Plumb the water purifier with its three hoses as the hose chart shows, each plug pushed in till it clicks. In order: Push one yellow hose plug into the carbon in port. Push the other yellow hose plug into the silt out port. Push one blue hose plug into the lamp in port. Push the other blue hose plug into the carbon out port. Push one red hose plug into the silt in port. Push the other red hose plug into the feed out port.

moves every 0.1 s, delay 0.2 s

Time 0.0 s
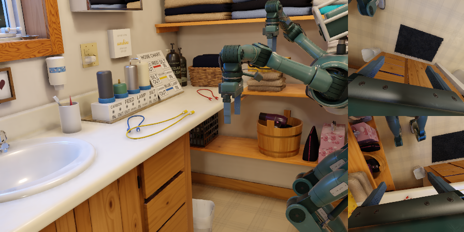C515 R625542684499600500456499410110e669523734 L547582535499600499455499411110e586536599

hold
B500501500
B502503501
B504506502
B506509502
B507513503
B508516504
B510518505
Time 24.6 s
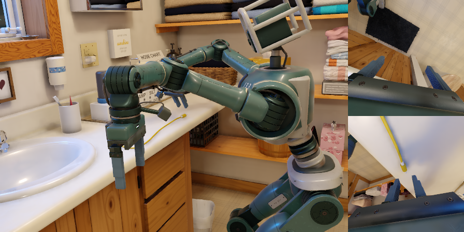C515 R509598647532586540422500563033e556534662 L470582431499600499473499404110e496536502

R500518500
R500514500
R500508500
hold
hold
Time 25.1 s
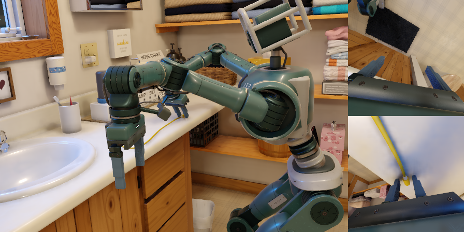C515 R509608647531586540421500562033e553538662 L470581431499600499473499404110e496536502

R500501500500500500468
hold
hold
hold
hold
hold
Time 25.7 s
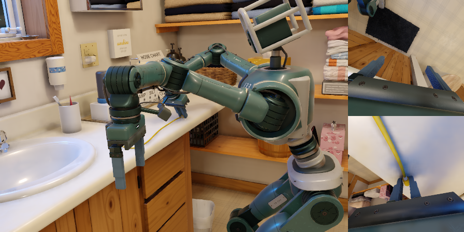C515 R509608647531586540421500562016e553538662 L470582431499600499473499404110e496536502

R500494501500498500500
R500481502500494500500
R499471505500490500500
R499469510500485500500
R498473517500482500500e519488506
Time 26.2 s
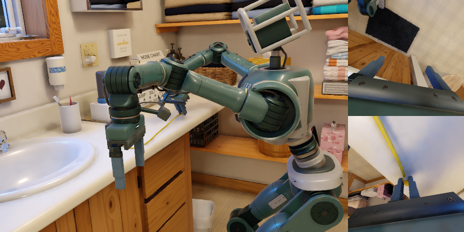C515 R509603647529586542418500557014e554537662 L470582431499600499473499404110e496536502

R497477523500481500500
R497482527500481500500
R496487529500481500500
R495491531501481500500
R495493532501482500500
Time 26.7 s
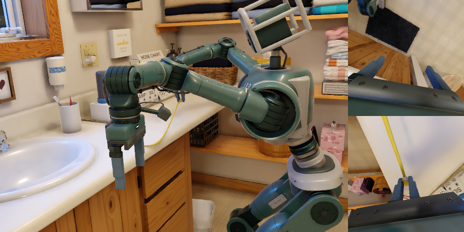C515 R508591657515586548404500529014e565532666 L470582431499600499473499404110e496536502

R495495532500481500500
R495497533500481500500e522507511
R494499532500481500500
R493500532500481500500e519517512
R493501532501481500500e518520512
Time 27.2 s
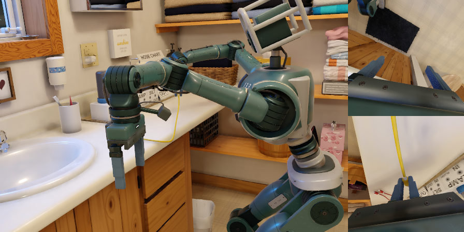C515 R505587676495586550400500490014e577536673 L470581431499600499473499404110e496536502

R493502532501481500500
R492503532500481500500
R491505532500481500500
R491506531500481500500
R490507531500481500500
